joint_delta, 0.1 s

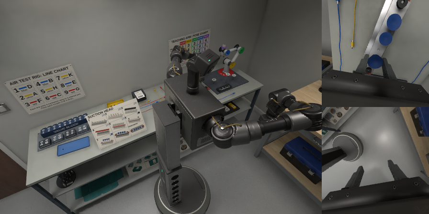R joints 105 24 -113 104 -70 9 99, 514 -182 258, 0 0 -100, 94 -33 0, 70. L joints 89 65 -115 81 -65 3 -69, 471 567 139, 0 0 -100, -7 100 0, 38. Torso joints 889. Base. Camera -364 -653 1248, 24 68 -69, 92 -39 -7

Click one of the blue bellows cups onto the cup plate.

R500501500502500499502500 L494513499503508497498490 B500500500
